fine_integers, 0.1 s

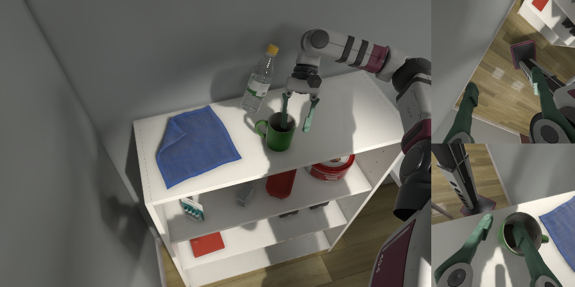R 348 -370 1139, -12 70 -70, 98 18 0, 40. L 271 287 1315, 0 0 -100, 0 -100 0, 100. Camera 281 205 1802, 29 -53 -80, -90 -43 -4
34782,-37040,113875,-15738,-18835,-6603,4011,27102,28724,131494,-31413,4,-3,10000

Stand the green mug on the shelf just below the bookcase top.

34776,-36926,112985,-15758,-18865,-6596,4011,27069,28737,131502,-31413,1,0,10000
